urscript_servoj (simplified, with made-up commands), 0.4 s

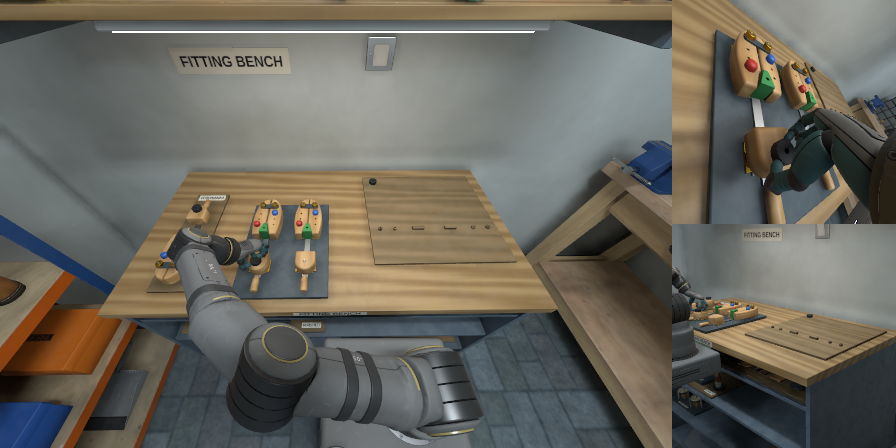R joints -96 59 -59 71 11 75 94, 367 386 53, -1 0 -100, 71 -71 -1, 19, tips 12 17 91, 14 59 92, 6 37 53. Torso joints 475. Base. Head 0 49. Camera 17 161 624, 65 0 -76, 0 -100 0
servoj([-1.6780, 1.0243, -1.0264, 1.2363, 0.1941, 1.3147, 1.6453])
rq_move(196)
set_thumb([0.012, 0.017, 0.091])
set_index([0.014, 0.059, 0.092])
set_middle([0.006, 0.037, 0.053])
set_torso([0.475])
set_base([0.000, 0.000, 0.0000])
set_head([0.0011, 0.8621])

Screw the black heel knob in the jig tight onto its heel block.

servoj([-1.7897, 0.6535, -0.9348, 1.7492, -0.0131, 0.5722, 0.9779])
rq_move(185)
set_thumb([0.013, 0.016, 0.090])
set_index([0.013, 0.063, 0.091])
set_middle([0.006, 0.037, 0.061])
set_base([0.000, 0.000, 0.0001])
